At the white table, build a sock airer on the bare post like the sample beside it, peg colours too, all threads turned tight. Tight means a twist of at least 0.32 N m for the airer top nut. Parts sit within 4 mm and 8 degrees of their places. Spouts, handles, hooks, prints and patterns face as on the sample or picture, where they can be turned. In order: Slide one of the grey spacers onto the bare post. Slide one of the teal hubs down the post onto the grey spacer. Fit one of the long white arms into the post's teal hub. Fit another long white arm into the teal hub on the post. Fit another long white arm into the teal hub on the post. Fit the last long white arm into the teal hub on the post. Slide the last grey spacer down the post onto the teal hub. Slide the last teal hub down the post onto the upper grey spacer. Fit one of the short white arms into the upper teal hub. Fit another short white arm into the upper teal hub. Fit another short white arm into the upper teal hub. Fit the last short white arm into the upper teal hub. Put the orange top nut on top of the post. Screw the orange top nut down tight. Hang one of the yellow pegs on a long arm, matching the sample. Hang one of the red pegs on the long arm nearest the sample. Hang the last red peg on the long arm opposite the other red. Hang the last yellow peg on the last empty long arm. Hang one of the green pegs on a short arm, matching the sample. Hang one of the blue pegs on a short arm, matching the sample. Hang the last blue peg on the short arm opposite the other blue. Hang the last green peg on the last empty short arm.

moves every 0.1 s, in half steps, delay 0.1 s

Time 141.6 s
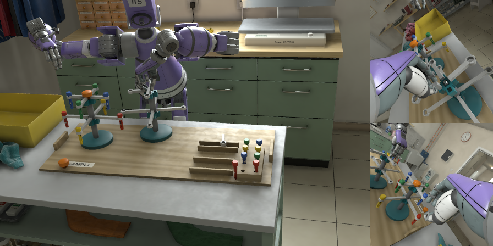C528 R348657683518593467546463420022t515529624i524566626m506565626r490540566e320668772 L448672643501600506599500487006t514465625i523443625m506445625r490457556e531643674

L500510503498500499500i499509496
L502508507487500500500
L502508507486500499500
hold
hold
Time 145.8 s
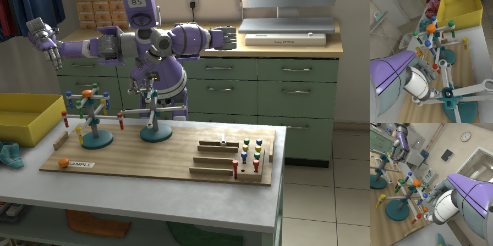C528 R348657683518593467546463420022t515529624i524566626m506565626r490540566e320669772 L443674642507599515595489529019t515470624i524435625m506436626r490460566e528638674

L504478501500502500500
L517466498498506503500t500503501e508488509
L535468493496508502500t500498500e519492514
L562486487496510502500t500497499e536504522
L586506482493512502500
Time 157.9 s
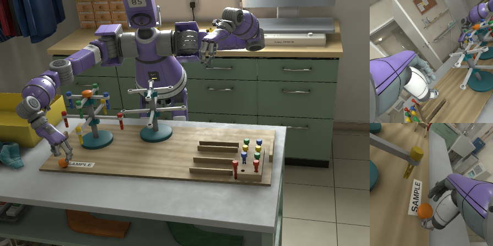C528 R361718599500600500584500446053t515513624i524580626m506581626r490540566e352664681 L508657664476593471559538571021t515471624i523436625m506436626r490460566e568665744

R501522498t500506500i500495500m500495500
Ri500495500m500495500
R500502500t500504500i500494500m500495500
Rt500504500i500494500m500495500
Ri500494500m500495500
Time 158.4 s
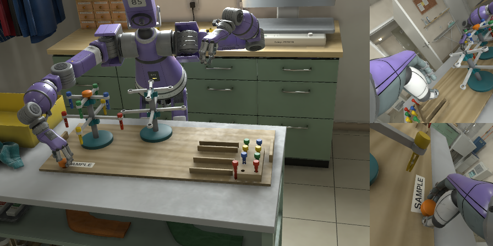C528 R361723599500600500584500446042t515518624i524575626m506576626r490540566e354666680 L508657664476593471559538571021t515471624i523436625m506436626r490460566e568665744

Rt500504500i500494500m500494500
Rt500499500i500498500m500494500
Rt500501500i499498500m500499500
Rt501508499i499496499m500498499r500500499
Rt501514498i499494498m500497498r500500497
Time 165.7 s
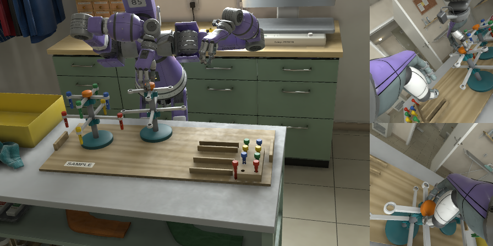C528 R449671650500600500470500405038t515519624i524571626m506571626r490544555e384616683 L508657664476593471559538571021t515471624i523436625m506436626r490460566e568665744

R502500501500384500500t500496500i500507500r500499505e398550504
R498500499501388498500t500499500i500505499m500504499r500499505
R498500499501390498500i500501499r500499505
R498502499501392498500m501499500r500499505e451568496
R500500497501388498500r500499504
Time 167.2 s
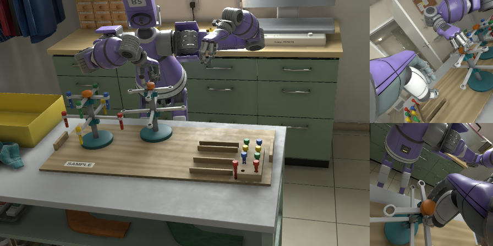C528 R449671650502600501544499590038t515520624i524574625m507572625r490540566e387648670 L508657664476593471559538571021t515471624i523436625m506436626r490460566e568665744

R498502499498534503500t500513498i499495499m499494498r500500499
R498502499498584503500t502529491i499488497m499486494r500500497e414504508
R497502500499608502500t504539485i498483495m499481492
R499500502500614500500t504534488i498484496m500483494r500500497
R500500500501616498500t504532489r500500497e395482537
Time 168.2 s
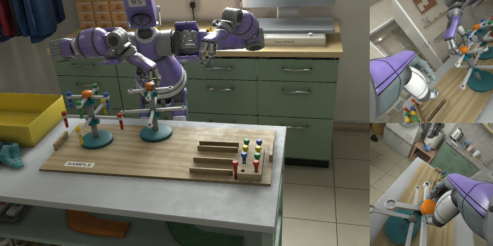C528 R449671650500600500592500460033t515522624i524571625m506570625r490541559e358638681 L508657664476593471559538571021t515471624i523436625m506436626r490460566e568665745

R502502501500610500500t502505499i500499500m500497499r500501499
R502502501500612500500t502504499m500497499r500501500e555422513
R500502500500612500500r500500502e574442498
R501500498499616502500t502509498i500497499m500495498e592468481
R503500500499614502500t502514498i499494499m500493498
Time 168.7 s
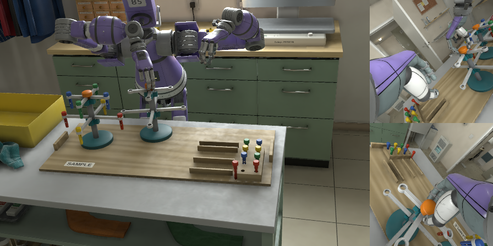C528 R449671650501600501518501402035t515521624i524572625m506571625r490541558e366620685 L508657664476593471559538571021t515471624i523436625m506436626r490460566e568665744

R503500500499616502500t503519495i499492498m500490497r500501499
R502500501500616503500t504522494i499491498m500489497r500501498e612476496
R501500498500616503500t504520495i499492498m500490497e609480504
R501500498500584503500t504518496i499493499r499501498
R503500500499538502500t503517496m500492497
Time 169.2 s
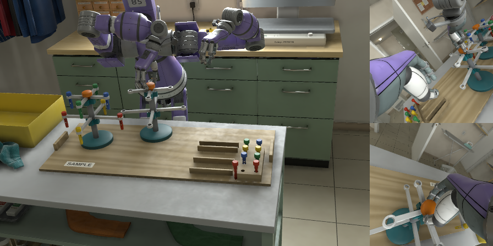C528 R449671650501600500427500432033t514522624i524570625m506570625r490542557e392614683 L508657664476593471559538571021t515471624i523436625m506436626r490460566e568665744

Rt504516497i499494499m500492498
R501500498t504514497i499495499m500493498
Rt503513498
R501498498502502501500t501506499i500498499m500497499
R501498498502500501500t499500500i501500500m500500499
R501498498502468501500t500499500i500501500m500501500e478494503
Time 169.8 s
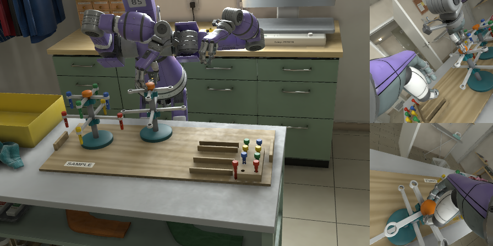C528 R449671650500600499421500439034t514521624i523571625m506570625r489543556e397614683 L508657664476593471559538571021t515471624i523436625m506436626r490460566e568665744

R501498498500424500500t500499500i500502500m500502500
R500498500500394500500t501498500i500503500m500502500
R499500502500386500500t500497500i500504500m500504500e393542490
R500500500500386500500t500496500i500504500m500505500r500498504
R500500500502388501500t501498500r500499505
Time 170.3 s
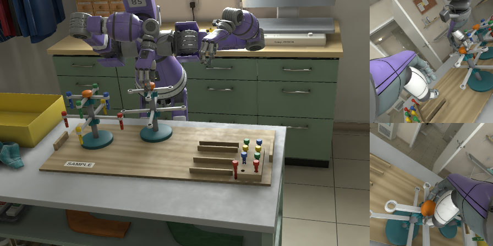C528 R449671650500600500475500403040t514519624i524574625m506573625r489543556e380617683 L508657664476593471559538571021t515471624i523436625m506436626r490460566e568665745

R500500500500386500500m500502500r501499505
R498500499501386498500r501499506e420566503
R498500499501388498500
R498500499501388498500r500499504
R500502500503388500500
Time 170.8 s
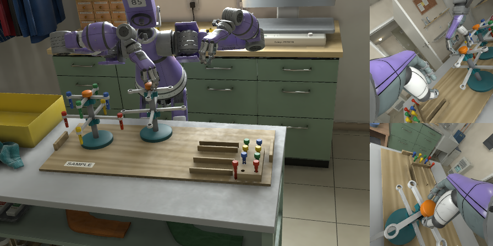C528 R449671650500600500568500427046t515516624i524577625m506577625r490541564e359633682 L508657664476593471559538571021t515471624i523436625m506436626r490460566e568665744

R500500497502390501500
R501500498500386500500
R501500498500384500500e565540463
R500502500500384500500
R502502501500384500500t500501500m500499500e594500470
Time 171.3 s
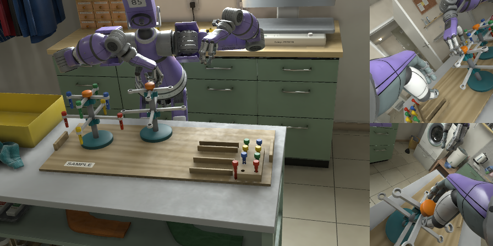C528 R449671650500600500598500517046t515516624i524577625m506577625r490540566e365648675 L508657664476593471559538571021t515471624i523436625m506436626r490460566e568665744

R502500501500384500500t500505500i500495500m500495500e605482476
R501500498499386502500e615476483
R500502500499414502500t500505500m500495500
R502502501499458502500t500500499i500501500m501500500
R497504500498516503500t501514497i499494499m500494498r500500499e482498501
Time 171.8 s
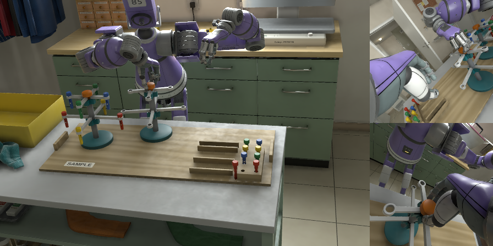C528 R449671650501600501543499590037t515520624i524573625m506572625r490540566e390647670 L508657664476593471559538571021t515471624i523436625m506436626r490460566e568665744

R498502499498572503500t502530491i498486497m500487495r500500497
R498500499499604502500t504542483i498478494m499480492e394500516
R499500502500614500500t505539484r500500497
R499500502501616498500t504537486i498480494m499481493r500500497e391482536
R502500501501614498500t505532489i497483496m500484495
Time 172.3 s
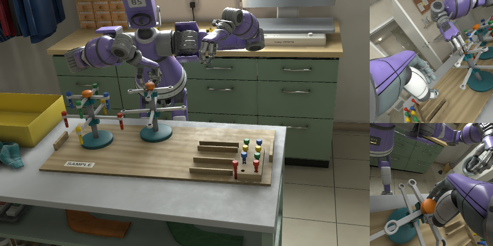C528 R449672649499600499585501552032t514524624i525571625m506571625r490540563e373647672 L508657664476593471559538571021t515471624i523436625m506436626r490460566e568665744

R502500501500614500500t504526492i497487497m500488496r500500497
R502500501498610499500t504519495i498491498m500491498r500501497
R502500501498610499500t503512498i499494499m500495499e470430540
R502500501500608497500t503508498i499496499m500496499r500501497
R502500501501610498500t502506499i499498499m500498499r500501498
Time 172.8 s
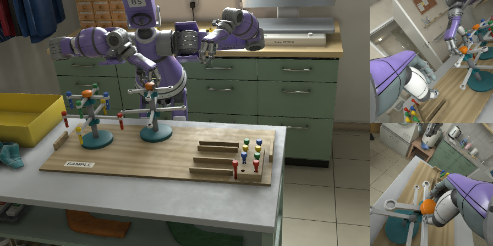C528 R449671650499600500590501457033t515523624i524571625m506571625r490541558e357635682 L508657664476593471559538571021t515471624i523436625m506436626r490460566e568665745

R502500501500610500500t503505499r500501499
R503500500499614502500t503509499i499496500m500496499r500500501e569448494
R503500500497614500500t503516497i499492499m500492498e585466483
R501500498497616500500t504526493i499487497m500488496r500500501e596484474
R501500498499616502500t504527492i499487497m500488496r500501499
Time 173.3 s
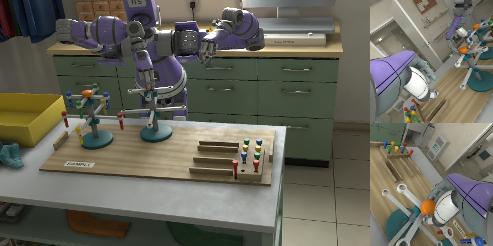C528 R449672650500600500514500401034t515522624i523571625m506571625r490542557e369620684 L508657664476593471559538571021t515471624i523436625m506436626r490460566e568665744

R503500500502616501500t504525493e613478492
R503500500500614503500t504523494i499490498m499490497
R501500498499596502500t504521495i499491498m499491498e589490501
R501498498499552502500t504518496i499492498m500493498r500500499
Rt504515497i499493499m500494499
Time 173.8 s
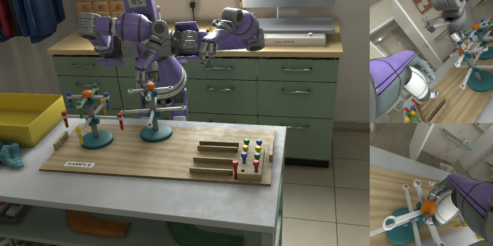C528 R449672650500600500426500433033t514522624i524570625m506570625r490543556e394616682 L508657664476593471559538571021t515471624i523436625m506436626r490460566e568665744

R501500498502504501500t504513498i499494499
Rt504511498i499495499m500495499
Rt504510498i499496499m500496499
Rt502506499i500498499m500498499
R501498498t500501500i500499500m500499500
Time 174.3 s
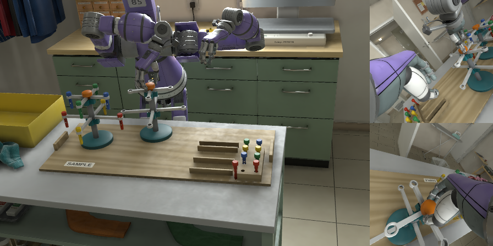C528 R449671650500600500421500439034t515522624i523571625m506571626r490543556e396616682 L508657664476593471559538571021t515471624i523436625m506436626r490460566e568665744

R501498498500478500500t500499500i500501500m500501500
R501498498500436500500t500499500i500501500m500502500
R501498498502402501500t500498500i500502500m500502500
R500500500502388501500t500498500i500503500m500503500e400516503
R499500502500384500500t500495500i500505500m500505500r500499503
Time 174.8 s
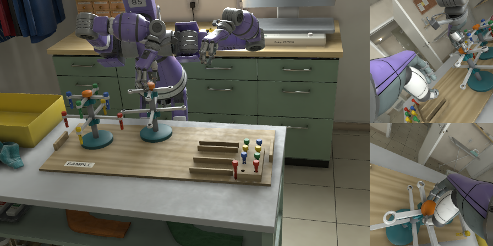C528 R449671649500600500449500414038t515519625i523572625m505573626r490543556e387616682 L508657664476593471559538571021t515471624i523436625m506436626r490460566e568665744

R499500502500386500500t500497500r500499505
R500500500500386500500i500502500m501502500r500499505e402554504
R498500499501388498500t500501500r500499506
R498498499501386498500t500501500r500499505
R498500499501388498500r500499505
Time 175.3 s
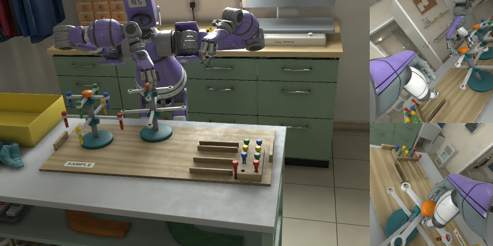C528 R449671650500600500547500412046t515516625i523577625m506577626r490541561e362628683 L508657664476592471559538571021t515471624i523436625m506436626r490460566e568665744

R500500497500390500500
R500500497500390500500
R500502500502386501500e537558467
R500502500500388500500
R501500498500388500500e576528464
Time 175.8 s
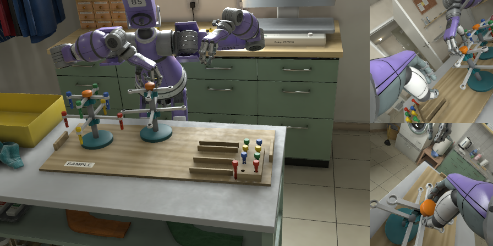C528 R449671650500600500600501492045t515517625i523577625m506577626r490540566e361645677 L508657664476593471559538571021t515471624i523436625m506436626r490460566e568665745

R501502498500386500500
R502500501500384500500t500505500i500495500m500495500e606498472
R502500501500384500500m500494500e612476481
R500500500499402502500t500505500i500495500m500494500
R500502500499444502500t500505499m500497499
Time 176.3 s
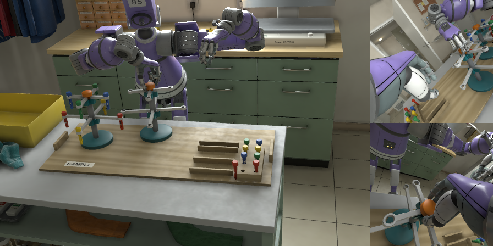C528 R449671650501600501560499580038t515520625i523573625m506573626r490540566e384648670 L508657664476593471559538571021t515471624i523436625m506436626r490460566e568665744

R500504500498498503500t501521495i499490498m500491497r500500498
R498504499498556503500t503534488i498484496m499485494r500500497
R498502499499596502500e402504512
R498502499500612500500t503530490r500500497
R500500500500616500500t502525493i499487497m500487496r500500497
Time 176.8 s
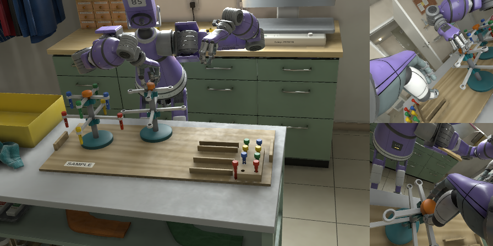C528 R449672649500600500568500574032t515523624i523571625m506570625r490540564e381648670 L508657664476593471559538571021t515471624i523436625m506436626r490460566e568665744

R500500500500618500500t502521494i499489497m500490497e403480537
R500502500500616500500t501516496i499491498m500492498r500500497
R502502501498612499500t501512498i499494499m500495499
R502500501498608499500t500508499i499496500m500497500r500501497e465438537
R500500500501608498500t501508499
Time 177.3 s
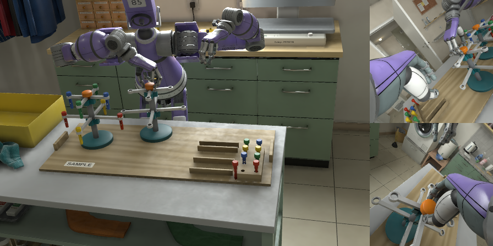C528 R449672650499600500598501481033t515522624i524571625m506570625r490541559e359641679 L508657664476593471559538571021t515471624i523436625m506436626r490460566e568665744

R500502500501610498500i500497499m500497499r500501498e513420527
R502502501501610498500t502508499i500497499r500501499
R502502501500614500500t502506499m500498499r500501500
R503500500500616500500t502509498i499496499m500496499
R501500498500618500500t502513497i499494499m500494498e597470480
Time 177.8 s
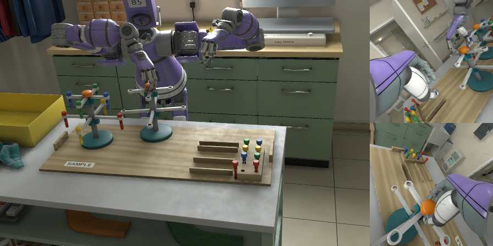C528 R449672650500600500540500408035t514522625i524571625m506571625r490542557e364622685 L508657664476593471559538571021t515471624i523436625m506436626r490460566e568665744

R501500498500616500500t503516496i499493498m500493498r500500499
R501502498500616500500t503520495i499491498m500492497
R503500500500614503500t504521495m500492498r500501499e610478500
R503500500502606501500t504522495
R503500500500568500500m500492498
